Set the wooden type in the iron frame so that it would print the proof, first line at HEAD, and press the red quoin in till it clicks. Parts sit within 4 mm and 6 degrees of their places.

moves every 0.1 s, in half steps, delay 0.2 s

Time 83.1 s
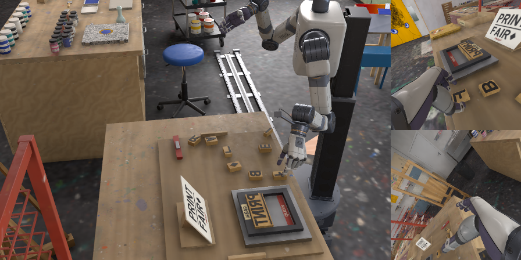C535 R542676723474514405411535530096t515488623i521606624m504606625r487607622l472604602e606730798 L578750547461592496494502600033t515486625i515421626m506456574r490460566l478461560e639754627

L498522501e519496504
L500530500t500494500i500506500e526494507
L500528500t500495500i500506500e526494505
L500526500t500496500i500506500e525492503
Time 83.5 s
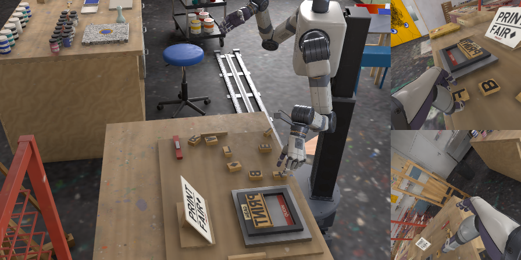C535 R542676723474514405411535530096t515488623i521606624m504606625r487607622l472604602e606730798 L578752547461592496494502600027t515482625i515424626m506456574r490460566l478461560e640754628

L501522502t500495500i500506500e524492501
L500514500t500495500i500506500
Lt500495500i500506500
Lt500498499i500503499
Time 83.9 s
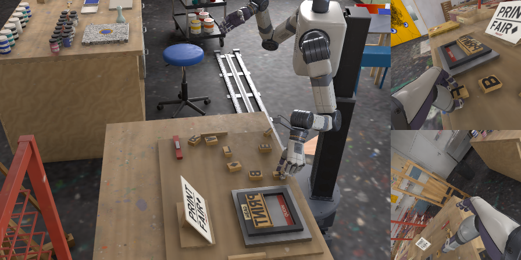C535 R542676723474514405411535530096t515488623i521606624m504606625r487607622l472604602e606730798 L578758547461592496494502600018t515477625i515431626m506456574r490460566l478461560e645752629

Lt501494498i501507498m500500499r500500499l501500499
Lt501489497i502511497m500500497r500500497l501500497
L498490501t501487497i502511497
L497472499500502500500i501512497m500500497r500500497l501500497
L482458494500514500500m500500497r500500497l501500497
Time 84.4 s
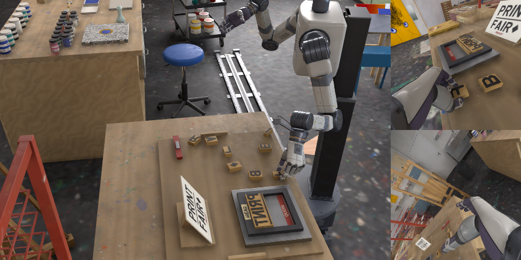C535 R542676723474514405411535530096t515488623i521606624m504606625r487607622l472604602e606730798 L578758547461592496494502600015t515475624i516434626m506456573r490460565l479461559e646752629

L460454489500532500500m500500497
L436462484500552500500m500500497r500500497l500500498
L419474480500566500500m500500497l500500498
L412486480500574500500m500500497r500499497l500499498
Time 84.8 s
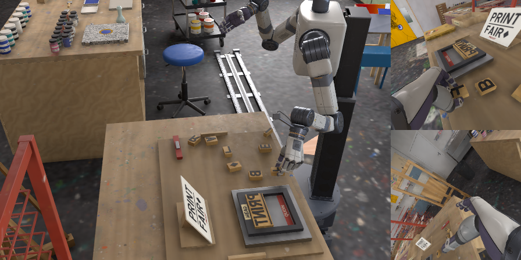C535 R542676723474514405411535530096t515488623i521606624m504606625r487607622l472604602e606730798 L574751546461592500504502600014t515475624i515435626m507456569r490460561l479461555e645751621

L407494480500578500500
L405502479501578502500m500500497r500499498l500499499
L403508480501576502500
L406518481501570502500
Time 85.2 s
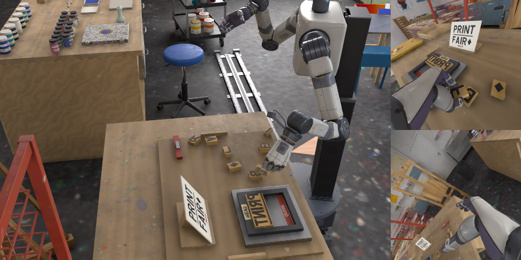C535 R542676723474514405411535530096t515488623i521606624m504606625r487607622l472604602e606730798 L558748543466592518550502587014t515475624i515435626m507456566r490459558l479460553e644745599

L417532484498562501500m500499499r500499499l500499499
L436542488498546501500
L465546493500524500500
L487538499501508502500r499499499
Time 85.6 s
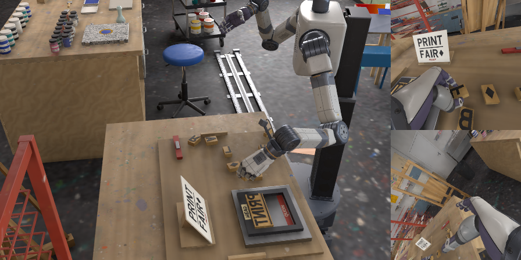C535 R542676723474514405411535530096t515488623i521606624m504606625r487607622l472604602e606730798 L540751540478592533585501553015t515475624i515435626m507456563r490459557l478459552e633736581

hold
L500506500
hold
hold
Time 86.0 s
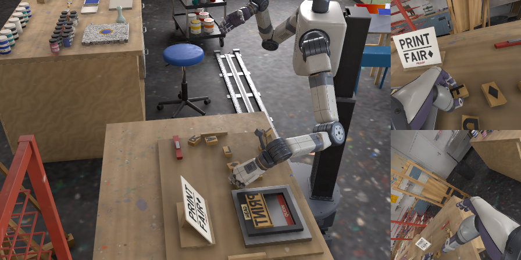C535 R542676723474514405411535530096t515488623i521606624m504606625r487607622l472604602e606730798 L536758539482592535590501543015t515475624i515435626m507455563r490458556l478459551e629736580

hold
L497500499499500498500t500491498i501509498
L494498499t500497499i500503499
L493496497t500501500i500499500
L495492496t500503500i500497500
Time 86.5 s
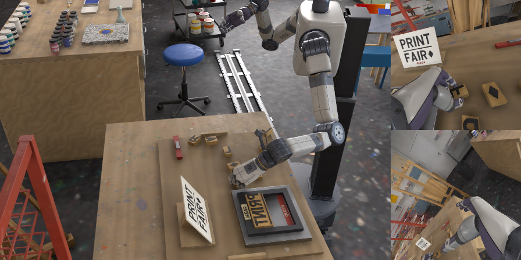C535 R542676723474514405411535530096t515488623i521606624m504606625r487607622l472604602e606730798 L535758539482592535590502543015t515475624i515435626m507455563r490458556l478459551e629736580

L497478499500498500500t500505500i500495500
L500462500500492500500t500517500i500482500m500501505r500500503l500500503
L501456502496476498500t500519500i500479500m500501506r500501504l500501503
L502458503493456493500t500514500m500500506r500502507l501502506
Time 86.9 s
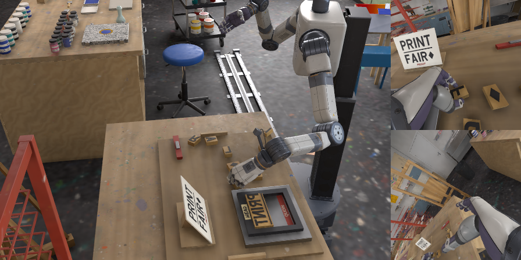C535 R542676723474514405411535530096t515488623i521606624m504606625r487607622l472604602e606730798 L534756538482592535590501543020t515478624i515431626m507455563r490458556l478459551e628735578

L504470507492440491500m500500506r500500504
L505482508492430491500m500501505r500500503l500500503
L504490507492424495500r500500502l500500502
L503494505494424499500r500500502
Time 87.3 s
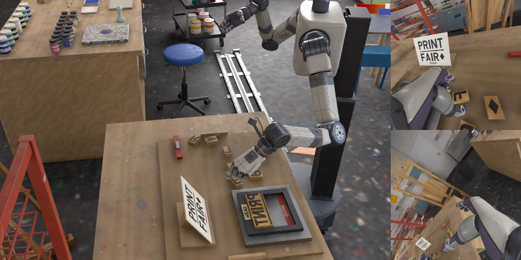C535 R542676723474514405411535530096t515488623i521606624m504606625r487607622l472604602e606730798 L535748538478594526576500566048t515496624i515411626m507456570r490459563l479461557e630736580

L503498505497424502500m499500501r500500502
L504502507498424504500l501500501
L504504507498424508500r500501501
L503506505499424510500
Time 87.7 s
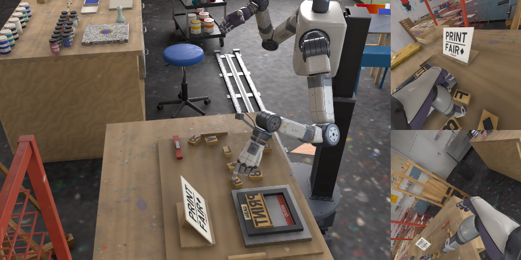C535 R542676723474514405411535530096t515488623i521606624m504606625r487607622l472604602e606730798 L535747539470595508533502594048t515496624i515410626m506457574r490459565l478461559e626742587

L503508505502430511500
L501510506503440512500
L502512503502456511500
L501512502501470506500
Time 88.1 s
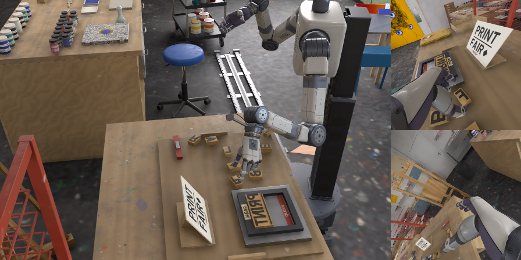C535 R542676723474514405411535530096t515488623i521606624m504606625r487607622l472604602e606730798 L536747540464593491482503598048t515496624i515410626m506457574r490460566l479461559e615747596

L502508499
L500504500501496502500
L500502500
hold
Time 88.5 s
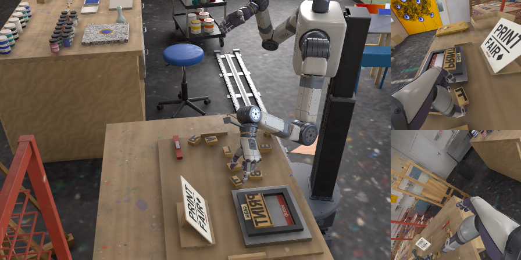C535 R542676723474514405411535530096t515488623i521606624m504606625r487607622l472604602e606730798 L536749540462591483459500591048t515496624i515410626m506457574r490460566l479461559e609749601

hold
L499508498t500495500i500504500
L497516499e506500499
L496520498t500495500i500504500
L496520498t500496500i500504500
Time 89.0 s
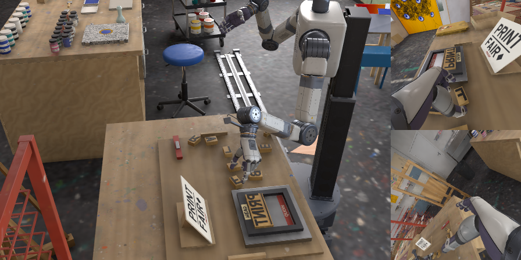C535 R542676723474514405411535530096t515488623i521606624m504606625r487607622l472604602e606730798 L536750540461591483460500591047t515495624i515411626m506457574r490460566l479461559e610749602

L496520498t500496500i500504500
L497522499t500496500i500504500
L498518501t500496500i500504500
L500514500t500497500i500504500
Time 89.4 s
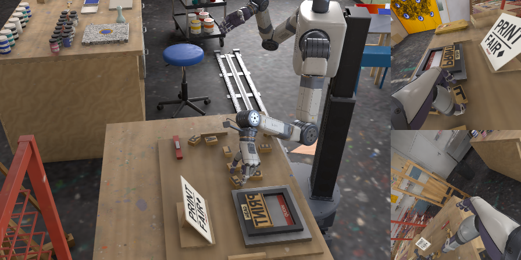C535 R542676723474514405411535530096t515488623i521606624m504606625r487607622l472604602e606730798 L535754539461591483460500591038t515490624i515417626m506457574r490460566l479461559e611750602

L500508500t500497500i500505500
L500504500500498500500t500496500i500505500
Li500506500
Li500504500
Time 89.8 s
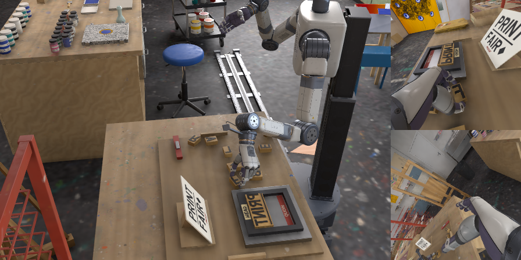C535 R542676723474514405411535530096t515488623i521606624m504606625r487607622l472604602e606730798 L535757539461591483460500591032t515486624i515422626m506457574r490460566l479461559e612750603

Lt501493499i501508499m501500498r500500498l500500498
L500492500t501489499i501512498m501500497r500500497
L500476500500502500500m500500497r500500497l501500497
L506454494500508500500t501487498i501513498m500500497r500500497
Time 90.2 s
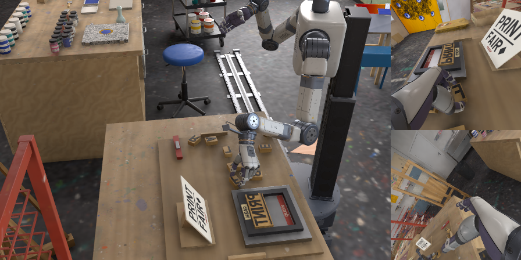C535 R542676723474514405411535530096t515488623i521606624m504606625r487607622l472604602e606730798 L535757539461591483459500591029t515484624i515424626m506457573r490460565l479461558e611750604

L515438486500520500500m500500497r500500497l501499498e514486463
L529438475500538500500m500500497r500500497l500500498
L540452466500556500500
L546468460500568500500m500500497r500499497l500500498
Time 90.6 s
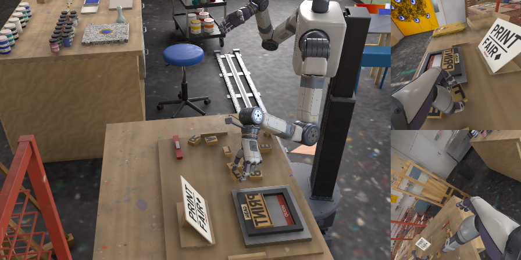C535 R542676723474514405411535530096t515488623i521606624m504606625r487607622l472604602e606730798 L537748538460591486467500595029t515484624i515424626m506457569r490460561l479460555e612749600

L546480460500572500500
L544488461500572500500m500500497r500499497l500499498
L542494462500572500500
L539496461501572502500
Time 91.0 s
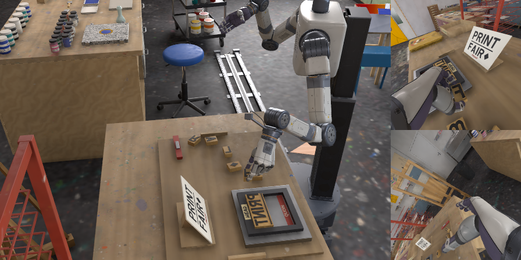C535 R542676723474514405411535530096t515488623i521606624m504606625r487607622l472604602e606730798 L546742531459591506513500599029t515484624i515424626m506457566r490459558l479460553e626745592

L541500463501574502500m500499499r500499499l500499499
L539502464501574502500
L539502464500574500500
L537502465498572501500m500499499r499499499
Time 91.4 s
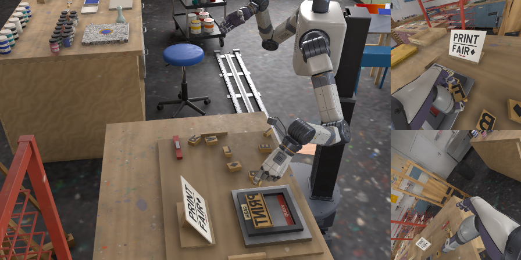C535 R542676723474514405411535530096t515488623i521606624m504606625r487607622l472604602e606730798 L555741524466591525559499580029t515484624i515424626m506456564r490458556l478459552e637737583

L537504465498572501500
L534508467501568502500
L530510472500562500500
L524514478500548500500
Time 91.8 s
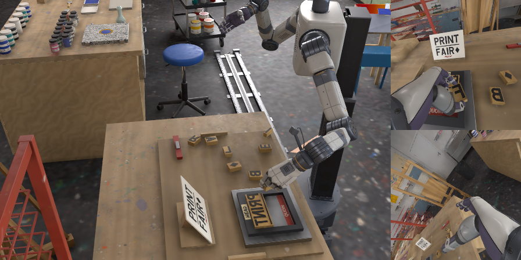C535 R542676723474514405411535530096t515488623i521606624m504606625r487607622l472604602e606730798 L563742518482591538591500542030t515484624i515424626m506455563r490457556l478458551e638727572

L520516483497534499500
L514514489500520500500
L507508496
hold
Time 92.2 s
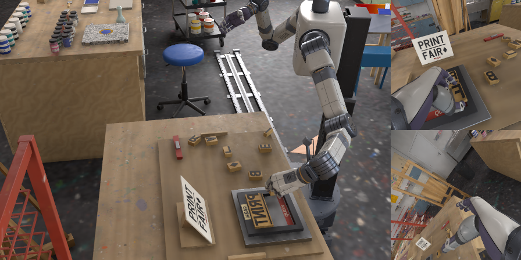C535 R542676723474514405411535530096t515488623i521606624m504606625r487607622l472604602e606730798 L568745513494591542599500513030t515484624i515424626m506455563r489457556l478458551e633717564

hold
L500506500497500499500
L500512500
L500518500
L500520500
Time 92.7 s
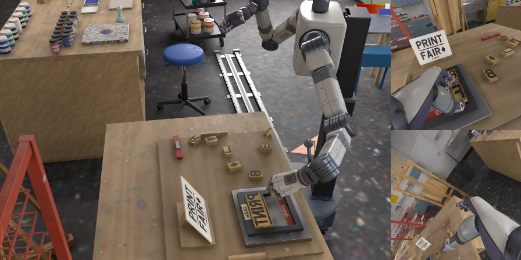C535 R542676723474514405411535530096t515488623i521606624m504606625r487607622l472604602e605730798 L568746513495591542599500511030t515484624i515424626m506455563r489457556l478458551e632716563

L500520500t500488498i502513498
L500518500
L498512501501500497500
L498508504502500492500
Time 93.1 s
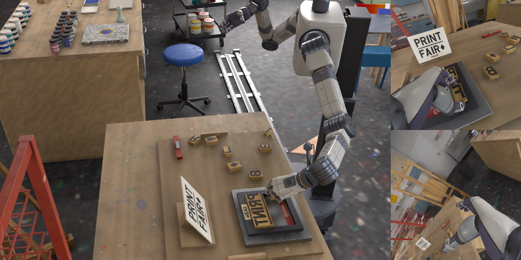C535 R542676723474514405411535530096t515488623i521606624m504606625r487607622l472604602e605730798 L568749513495591542599500511030t515484624i515424626m506455563r489457556l478458551e632718564

L497506502502500492500
L497506502500500493500
hold
hold
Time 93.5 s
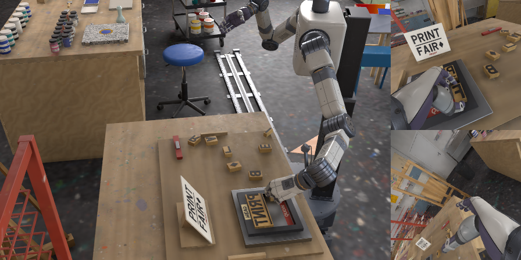C535 R542676723474514405411535530096t515488623i521606624m504606625r487607622l472604602e605730798 L568751514499591542599496511030t514484624i515424626m506455563r489457556l478458551e631717563

hold
L501502502t500494499i500506499
Lt499500500i500500501
L503498501t500502500i500498500
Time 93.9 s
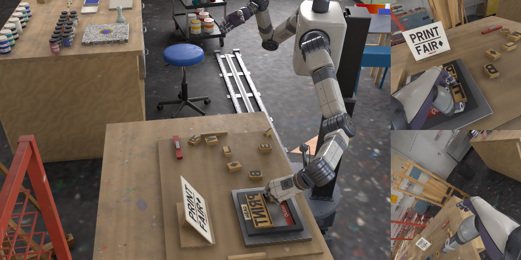C535 R542676723474514405411535530096t515488623i521606624m504606625r487607622l472604602e606730798 L568751514500591542599494511030t514485624i515425626m506455563r489457556l478458551e631717563

L503494501t500504500i500496500
L499480503t500506500i500493499m500501503r500501502l500500502
L495466510498504504500t501504500m500501507r501503503l500501504
L482456532490510514500t501501501i500497500m500502507r500502506l500501503
